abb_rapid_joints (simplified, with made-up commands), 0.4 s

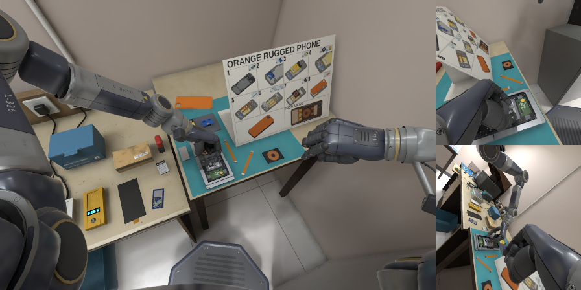R joints 92 69 -81 120 124 -66 -64, 350 -172 221, 23 40 -89, 11 90 43, 0, tips 21 44 80, 17 48 124, 6 43 74, -10 40 66, -22 39 60. L joints 29 104 -140 93 4 27 113, 410 62 48, -38 -19 -91, -52 85 4, 9, tips 15 -30 125, 15 -63 125, 6 -43 74, -10 -41 66, -21 -39 60. Torso joints 554. Base. Head 6 56. Camera 104 7 603, 55 6 -83, 11 -99 0
T_ROB_R: MoveAbsJ [92.4,69.0,-80.8,119.5,124.3,-66.5,-63.9], v10, fine, tool0;
T_ROB_R: g_MoveTo 0.0;
T_ROB_R: Set_thumb [21.2,44.1,80.3];
T_ROB_R: Set_index [17.4,47.5,124.1];
T_ROB_R: Set_middle [5.8,43.4,74.1];
T_ROB_R: Set_ring [-10.2,40.3,66.0];
T_ROB_R: Set_little [-22.3,38.7,59.9];
T_ROB_L: MoveAbsJ [29.4,104.4,-139.8,92.9,4.0,26.6,112.9], v10, fine, tool0;
T_ROB_L: g_MoveTo 8.7;
T_ROB_L: Set_thumb [14.9,-29.7,124.5];
T_ROB_L: Set_index [15.2,-63.4,125.3];
T_ROB_L: Set_middle [6.3,-43.5,74.5];
T_ROB_L: Set_ring [-9.6,-40.6,65.7];
T_ROB_L: Set_little [-21.3,-38.8,59.8];
Set_torso [554.1];
Set_base [0.0,0.0,0.0];
Set_head [6.1,56.1];

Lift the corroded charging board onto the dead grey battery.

T_ROB_R: Set_thumb [21.2,43.9,80.7];
T_ROB_R: Set_index [17.4,47.6,124.1];
T_ROB_R: Set_middle [5.8,42.9,74.6];
T_ROB_R: Set_little [-22.3,38.7,59.8];
T_ROB_L: MoveAbsJ [29.4,102.2,-138.1,95.8,3.0,24.1,109.8], v80, fine, tool0;
T_ROB_L: g_MoveTo 18.9;
T_ROB_L: Set_thumb [14.9,-23.0,124.5];
T_ROB_L: Set_index [14.7,-70.9,125.2];
T_ROB_L: Set_middle [6.2,-43.0,73.7];
T_ROB_L: Set_ring [-9.6,-40.7,66.1];
T_ROB_L: Set_little [-21.1,-38.8,59.8];
Set_base [0.1,-0.1,0.0];
Set_head [5.9,56.0];
